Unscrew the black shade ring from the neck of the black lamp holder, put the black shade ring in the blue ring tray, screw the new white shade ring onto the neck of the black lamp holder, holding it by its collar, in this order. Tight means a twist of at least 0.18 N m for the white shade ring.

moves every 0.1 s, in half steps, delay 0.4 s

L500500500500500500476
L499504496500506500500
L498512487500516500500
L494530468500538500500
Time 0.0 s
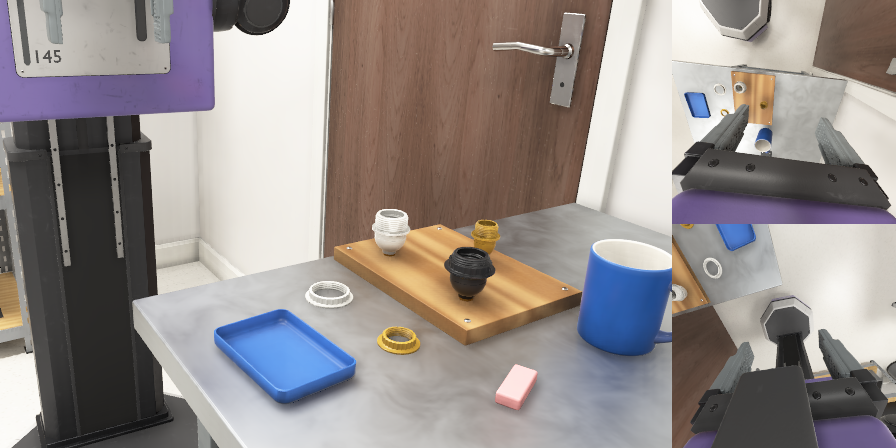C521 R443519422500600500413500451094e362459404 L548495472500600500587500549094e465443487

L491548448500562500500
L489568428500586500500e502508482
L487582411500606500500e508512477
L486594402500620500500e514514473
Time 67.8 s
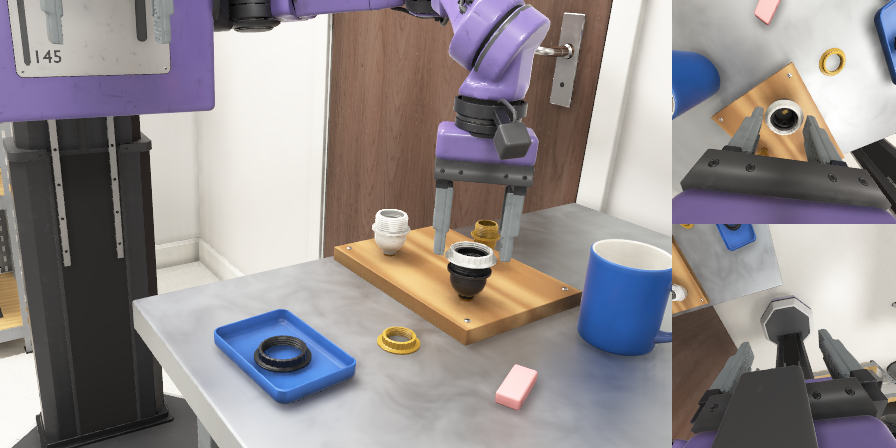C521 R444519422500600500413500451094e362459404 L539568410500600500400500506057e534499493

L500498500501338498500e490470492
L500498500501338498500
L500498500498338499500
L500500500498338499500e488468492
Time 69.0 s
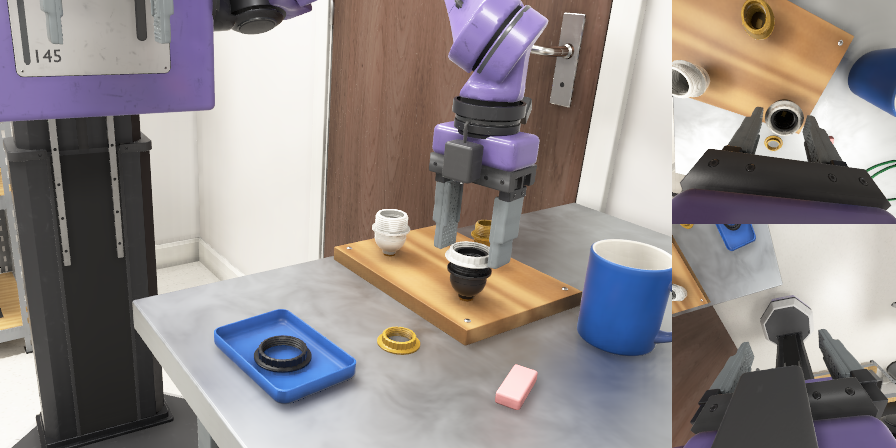C521 R443519422500600500413500451094e362459404 L539568410500600500585500447057e528484488

L500500500500338500500e468464478
L502498501500338500500
L500498500500338500500
L500498500500338500500e459468473
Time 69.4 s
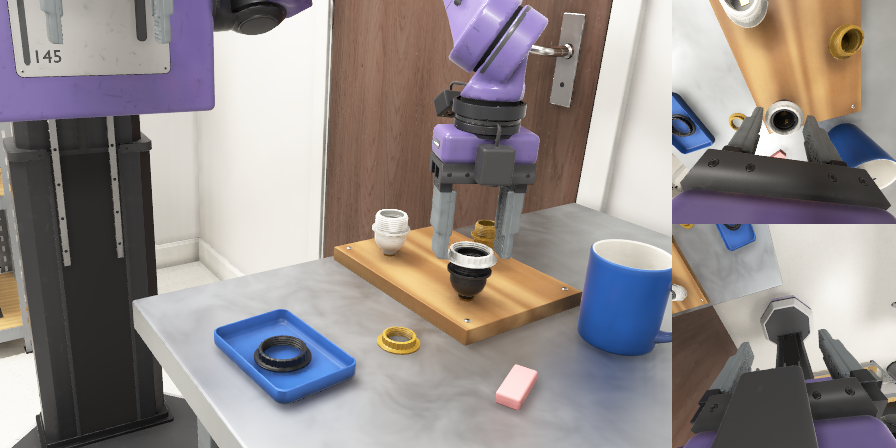C521 R443519422500600500413500451094e362459404 L539568410500600500594500533057e524478485

L500500500501338498500
L500498500501338498500e457476472
L500500500501340498500
L500498500498340499500
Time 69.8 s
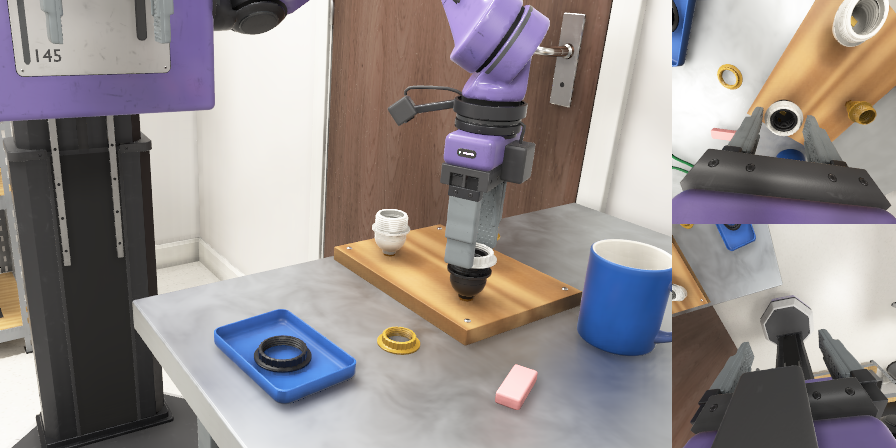C521 R444519422500600500413500451094e362459404 L539568410500600500533500594057e518473480

L500498500498366499500
L500498500498412499500
hold
hold
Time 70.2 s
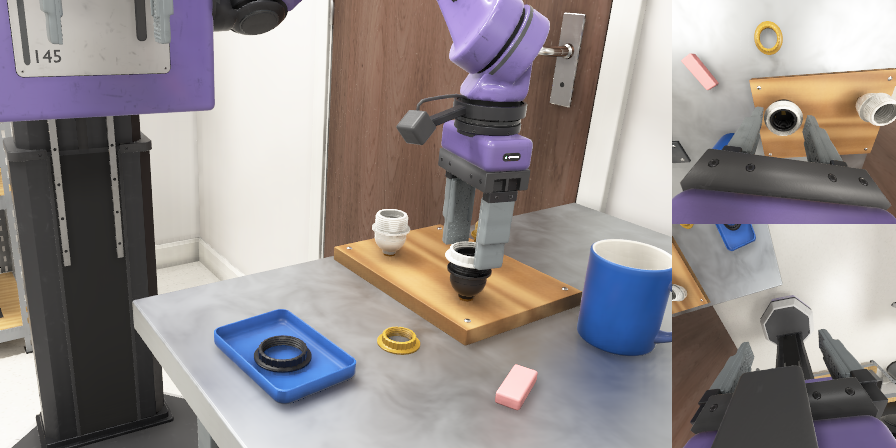C521 R443519422500600500413500451094e362459404 L539568410500600501447500585057e510469475

hold
hold
L500500500500500500473
hold
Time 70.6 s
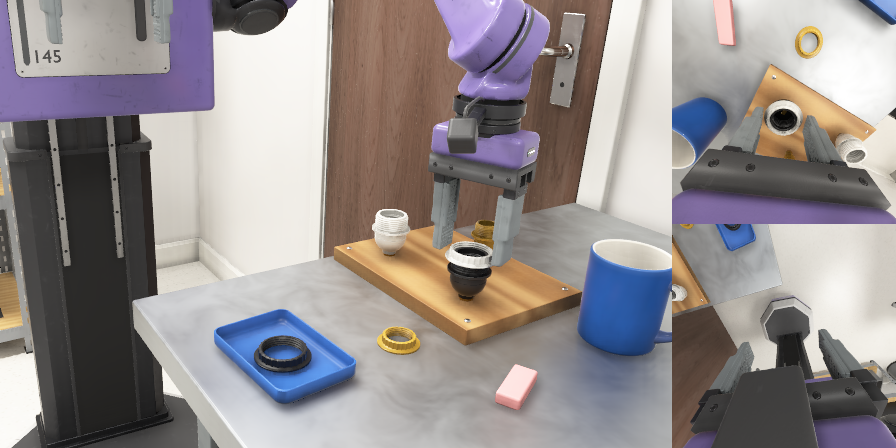C521 R443519422500600500413500451094e362459404 L539567410500600500419500559057e507467473

hold
hold
L499500502500510500500
L499502502502550501500
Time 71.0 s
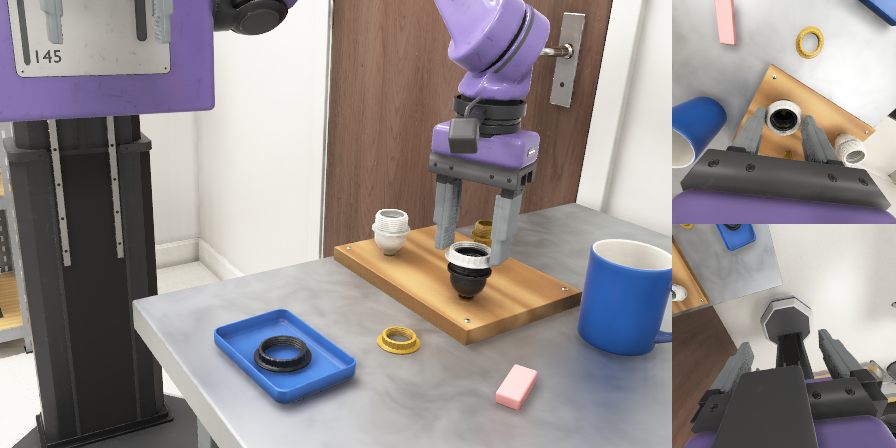C521 R443519422500600500413500451094e362459404 L539567410500600500419500559044e507467473

L499502502502598501500e534512523
L499502502502638501500
L499502502502656501500
L499502502502662501500e551528535
L499502502502662501500
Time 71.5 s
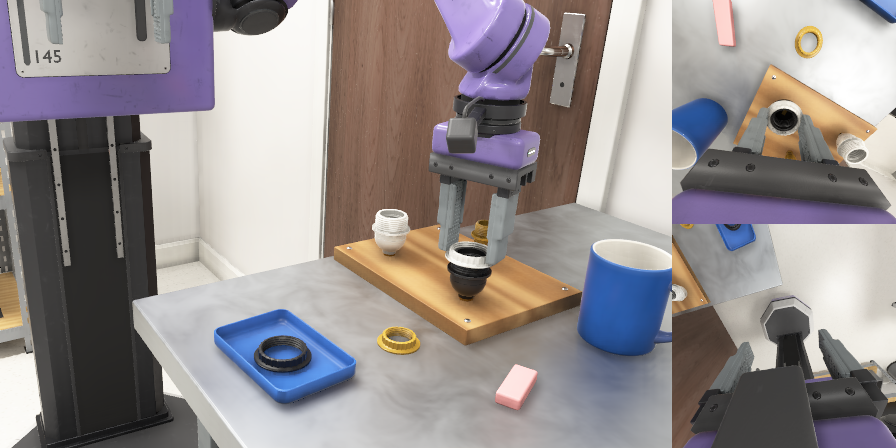C521 R443519422500600500413500451094e362459404 L539567410500600500427500568044e508468474

L499502502502662501500
L499502502502662501500
L499502502502662501500e542538525
L499502502502662501500
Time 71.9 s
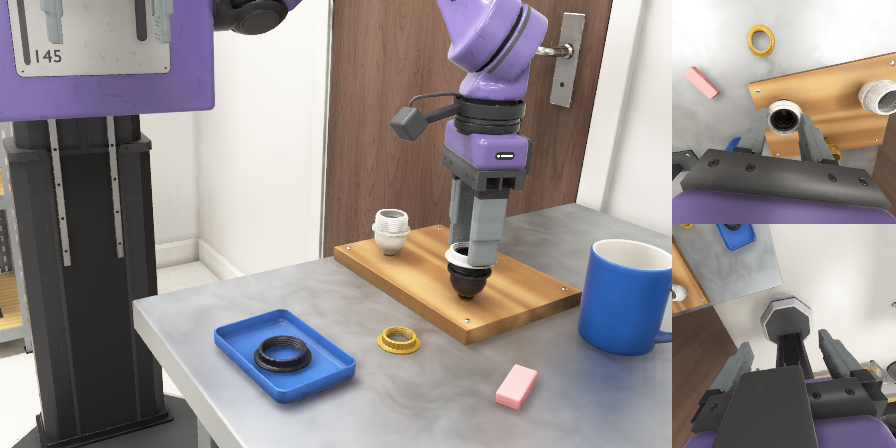C521 R443519422500600500413500451094e362459404 L539567410501600500502500600044e516471480

L499502502503662499500
L499502502503662499500e531540520
L499502502503662499500
L500502500503662499500
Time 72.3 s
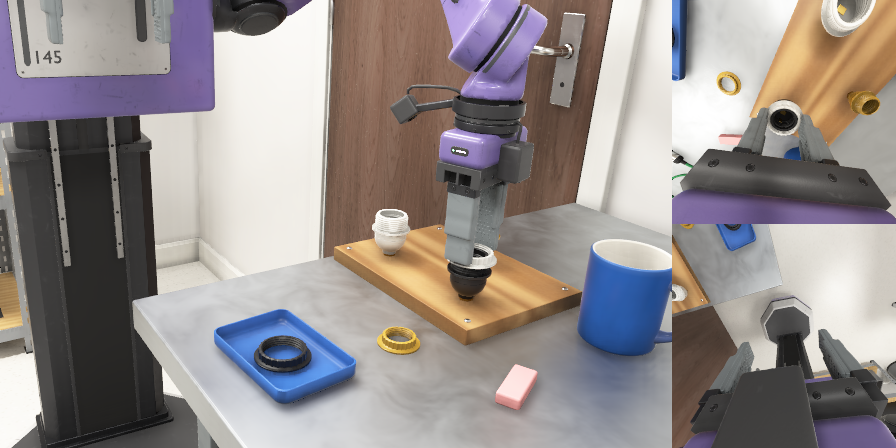C521 R444519422500600500413500451094e361459404 L539568410500600499579500561044e523477485

L500502500500662500500e524542515
L497502501500662500500
L497502501500662500500
L497502501500662500500e519538513
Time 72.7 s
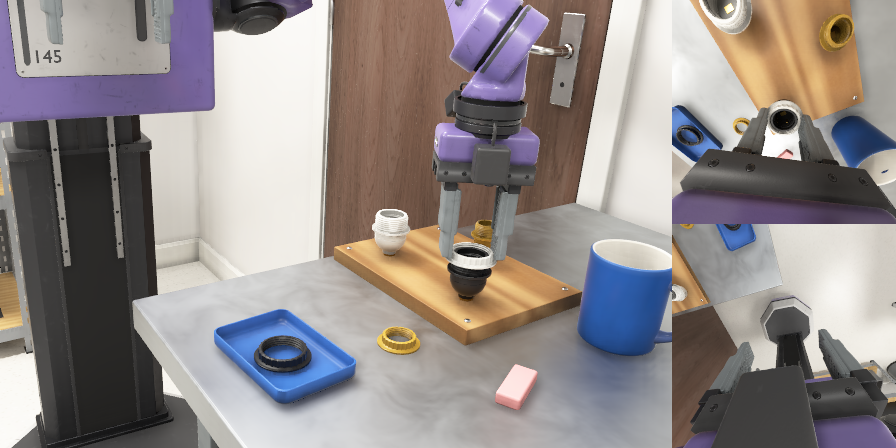C521 R444519422500600500413500451094e362459404 L539568410500600500597500476044e527483488

L497502501502662501500
L497502501502662501500
L497502501502662501500e512534508
L497502501502662501500
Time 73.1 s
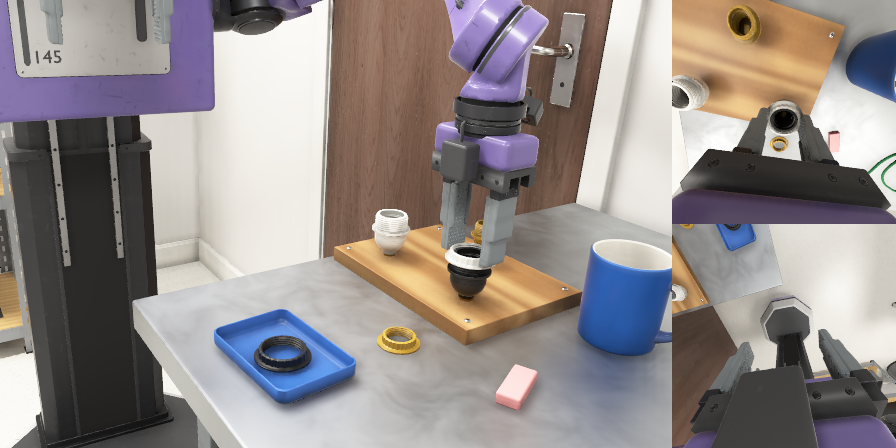C521 R444519422500600500413500451094e361459404 L539568410501600500542500409044e531488490

L499502502502662501500
L499502502502662501500e509534505
L499502502502662501500
L499502502502654501513
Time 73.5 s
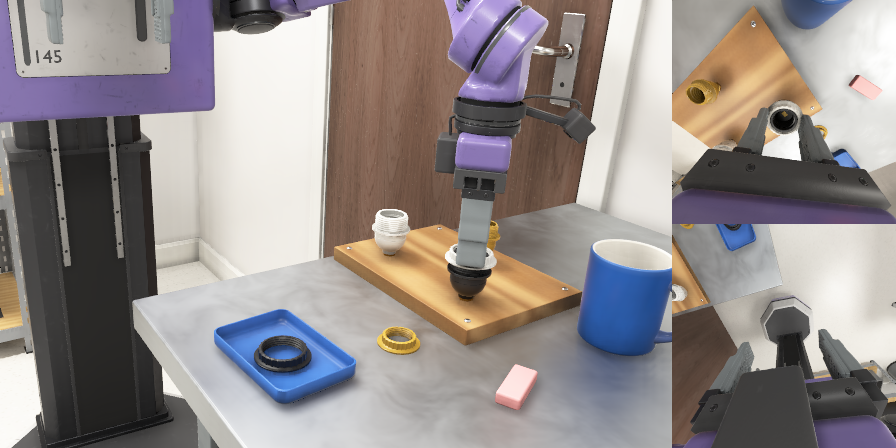C521 R444519422500600500413500451094e362459404 L539568410501600500455500411044e533494492

L499502502500612500500
L499502502500564500500
hold
L498500499500498500500
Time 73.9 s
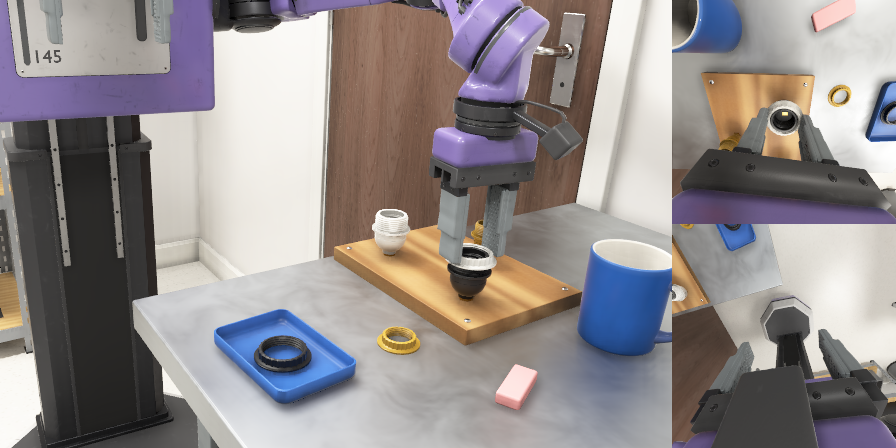C521 R443519422500600500413500451094e362459404 L539568410500600500402500479044e534499493

L498500499500450500500e499496497
L498500499500400500500
L500500500500362500500
L500498500500344500500e494474494
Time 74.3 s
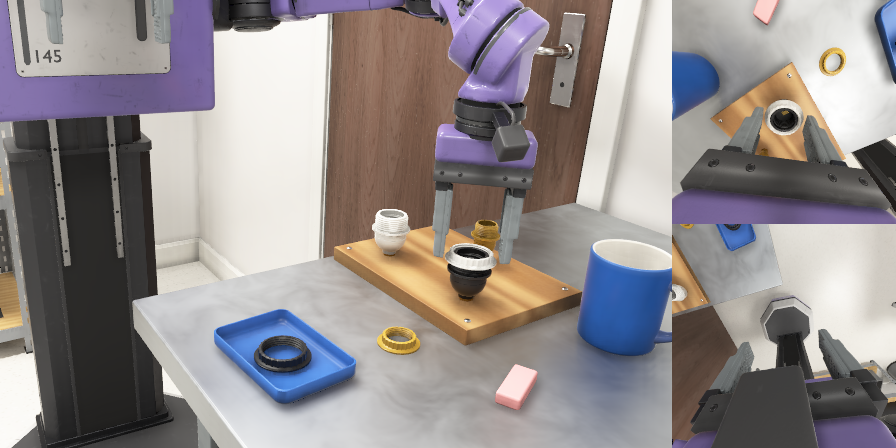C521 R443519422500600500413500451094e362459404 L539568410500600500402500518057e534500493

L500498500500340500500
L500498500500338500500
L500500500500338500500e490470492
L500500500500338500500
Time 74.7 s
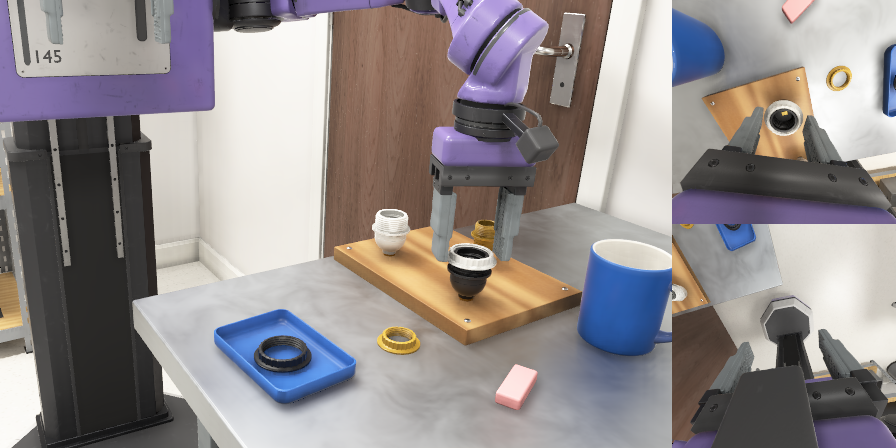C521 R444519422500600500413500451094e362459404 L539568410500600500406500467057e534497492

L500500500500338500500e488470492
L500498500500338500500
L500498500501338498500e485468488
L500498500500338500500
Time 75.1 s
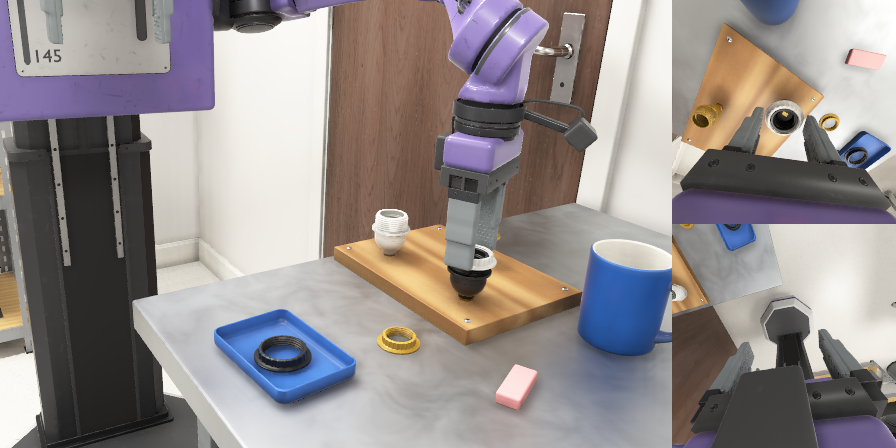C521 R443519422500600500413500451094e362459404 L539568410500600500467500406057e532492491

L500500500500338500500
L500500500500338500500e478466484
L500500500500338500500
L500498500500338500500
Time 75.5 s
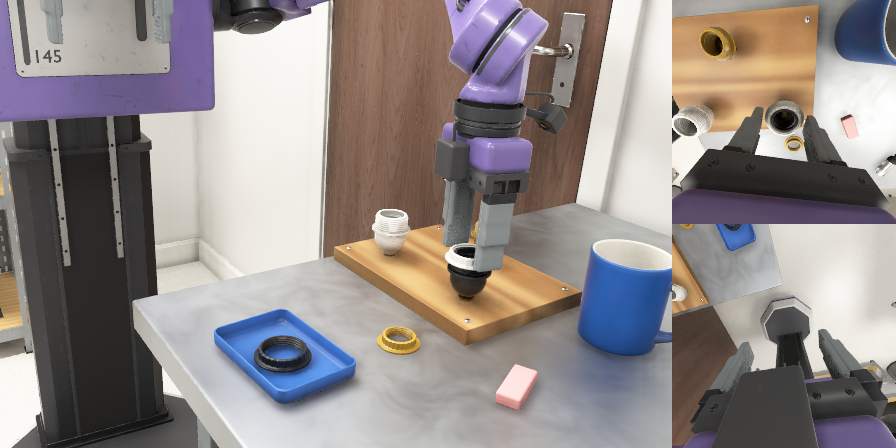C521 R443519422500600500413500451094e362459404 L539568410500600500553500415057e530487489

L500498500500338500500e472464482
L500498500500338500500
L500500500500338500500
L500500500500340500500e464466475
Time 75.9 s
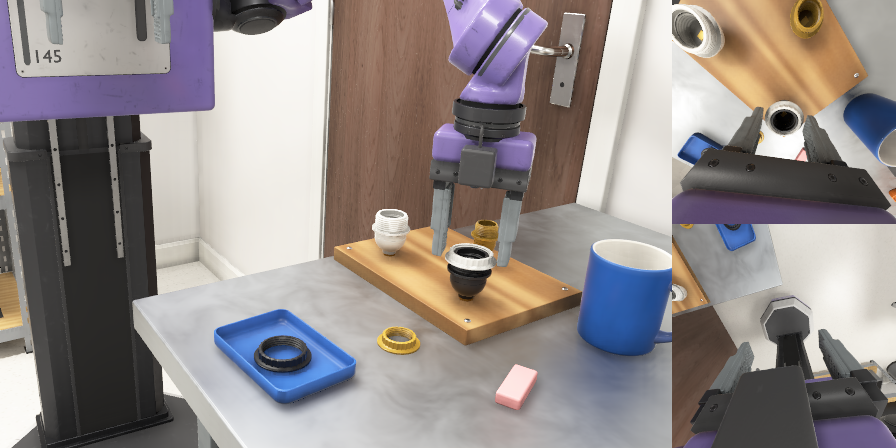C521 R443519422500600500413500451094e362459404 L539568410500600500599500489057e526481486

L500500500500340500500
L500498500500338500500
L499500502500338500500e456472469
L500498500499338497500
